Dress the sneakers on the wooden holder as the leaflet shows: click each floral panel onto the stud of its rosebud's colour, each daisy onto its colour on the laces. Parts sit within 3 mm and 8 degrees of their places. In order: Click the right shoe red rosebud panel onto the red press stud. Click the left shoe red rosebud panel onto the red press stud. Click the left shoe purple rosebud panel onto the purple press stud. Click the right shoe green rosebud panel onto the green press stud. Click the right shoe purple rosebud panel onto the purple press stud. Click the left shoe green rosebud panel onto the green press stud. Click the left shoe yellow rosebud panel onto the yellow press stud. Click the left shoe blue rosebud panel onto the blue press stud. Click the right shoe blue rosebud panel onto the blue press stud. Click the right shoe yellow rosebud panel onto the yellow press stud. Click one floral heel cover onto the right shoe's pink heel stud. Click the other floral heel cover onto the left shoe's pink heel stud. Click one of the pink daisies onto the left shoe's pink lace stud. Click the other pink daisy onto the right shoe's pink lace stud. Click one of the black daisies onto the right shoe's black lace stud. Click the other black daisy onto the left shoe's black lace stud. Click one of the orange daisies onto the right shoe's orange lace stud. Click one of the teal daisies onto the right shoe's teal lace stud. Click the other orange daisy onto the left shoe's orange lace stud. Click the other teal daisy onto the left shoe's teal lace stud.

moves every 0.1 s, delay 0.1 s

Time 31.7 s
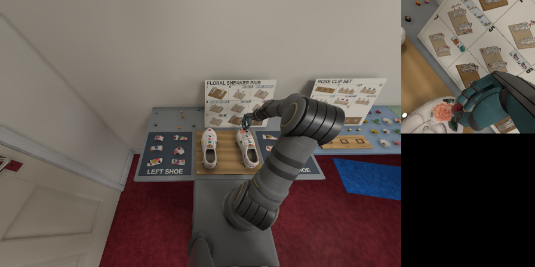C556 R566656368493597476481522596011t513525604i521549606m505547605e559557296 E500556

R471472497500499501500t500493500i499510499m500510500
R451478492500494502500t500488500i499515499m500515500
R435484488500486503500t500488500i499515499m500516500
R424490485501476505500t500493500
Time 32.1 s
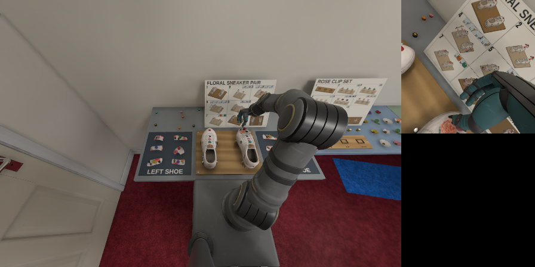C556 R552646366493597476475521594034t513515605i520562605m505561605e552551290 E500556

R420494485501468507500
R419498484502461508500
R418501484502456509500
R418504484502453510500
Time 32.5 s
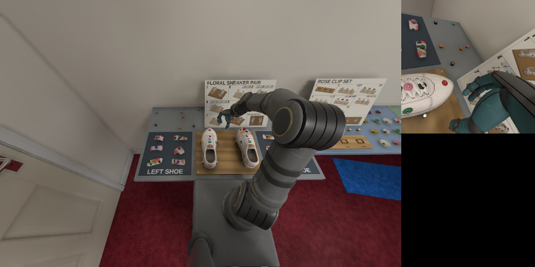C556 R525645361496597476438516576042t512512604i520566605m505567605e549551290 E500556

R418507484502452511500
R418511485502454510500
R420516485502457510500
R423524485502463508500
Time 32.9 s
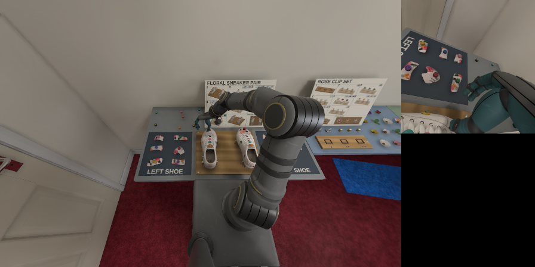C556 R497648356498597476406506533042t512512604i520567605m505567605e548557301 E500556

R428533485501471507500
R439541487501482504500
R453546489500491503500
R471543492
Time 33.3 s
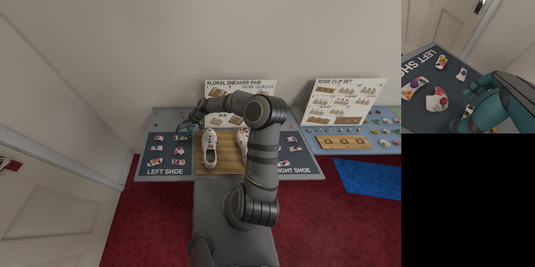C556 R475661351499597477400501506042t512512604i520567605m505567605e542569314 E500556

R485536494
R495522497501501500500
hold
R501503499
